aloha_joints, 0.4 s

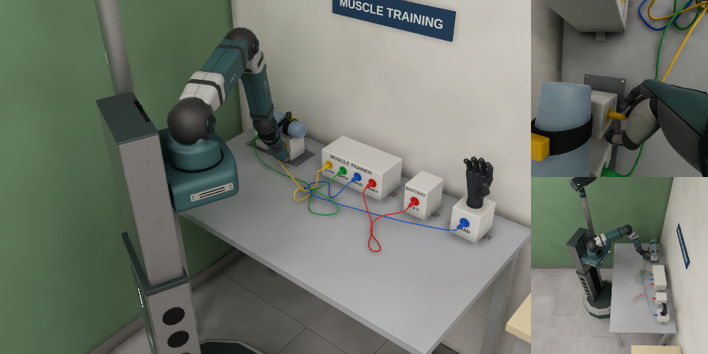R joints -45 72 91 -14 148, 496 445 57, 37 82 -43, 11 -50 -86, 11, tips 18 28 106, 17 66 107, 6 43 76. Torso joints 799. Base. Camera -283 -1299 1228, 31 77 -56, 91 -41 -6
[-0.787, 1.264, 1.583, -0.237, 2.578, 0.12, 0.018, 0.028, 0.106, 0.017, 0.066, 0.107, 0.006, 0.043, 0.076, 0.799, 0.000, 0.000, 0.000]

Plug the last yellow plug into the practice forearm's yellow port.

[-0.771, 1.180, 1.686, -0.256, 2.571, 0.17, 0.017, 0.022, 0.106, 0.016, 0.072, 0.107, 0.006, 0.044, 0.077, 0.799, 0.000, 0.000, 0.000]
